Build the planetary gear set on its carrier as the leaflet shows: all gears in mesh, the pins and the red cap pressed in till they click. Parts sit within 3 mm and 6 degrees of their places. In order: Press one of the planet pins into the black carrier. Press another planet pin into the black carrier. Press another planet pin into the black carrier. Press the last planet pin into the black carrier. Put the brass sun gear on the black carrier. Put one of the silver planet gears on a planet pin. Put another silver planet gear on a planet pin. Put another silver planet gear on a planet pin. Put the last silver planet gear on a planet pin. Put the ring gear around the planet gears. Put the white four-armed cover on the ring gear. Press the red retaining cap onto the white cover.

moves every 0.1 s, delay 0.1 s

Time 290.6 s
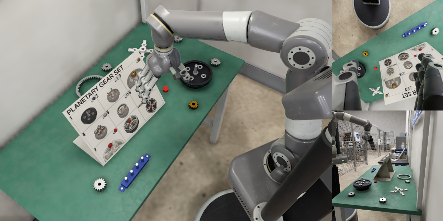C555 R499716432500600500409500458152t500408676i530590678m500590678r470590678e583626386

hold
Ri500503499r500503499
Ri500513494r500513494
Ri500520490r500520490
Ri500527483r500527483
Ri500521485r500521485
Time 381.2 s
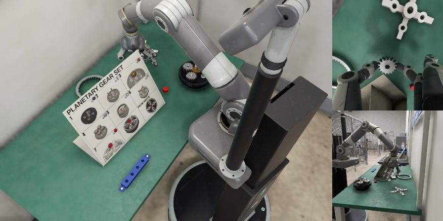C555 R464779523499600500598500521046t500464675i530605672m500533678r470599675e506655454

R552488490500483499500
R552487490500483499500
R552486490499483499500
R552485490499484499500
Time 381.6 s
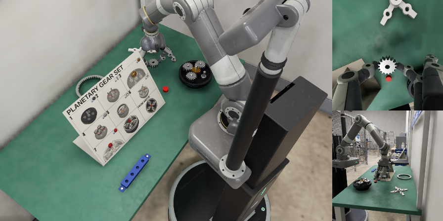C555 R487774519500600501589500545046t500464675i530605672m500533678r470599675e520643451

R551484490499484499500
R550484490499483499500
R551484490499483499500
R551485490500484499500
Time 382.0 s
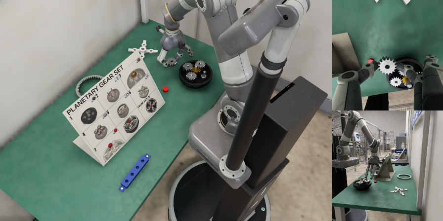C555 R509767514500600500574500567046t500464675i530606672m500533678r470599675e536633447

R552487490500484499500
R552490489499484499500
R551494490499484499500
R546503491499487500500
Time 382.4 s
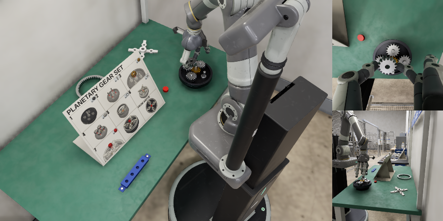C555 R532762509500600500555500584046t500464675i530606672m500533678r470599675e550627440

R538512493499491500500
R522517496500495499500
R508517499500498499500
R502510499
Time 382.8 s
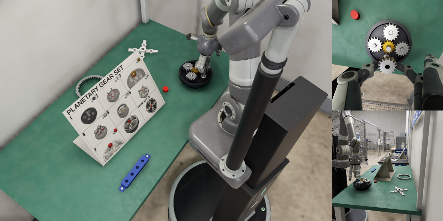C555 R546768506500600500544500590046t500464675i530606672m500533678r470599675e555626439

hold
hold
hold
R498503500
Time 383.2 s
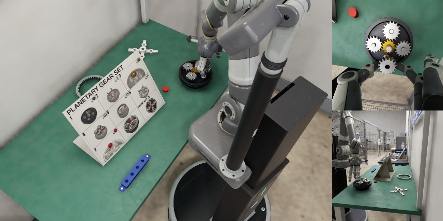C555 R546770506500600500544500590046t500464675i530606672m500533678r470599675e554627441

R498506498
R499507498
R500506499
R500506500
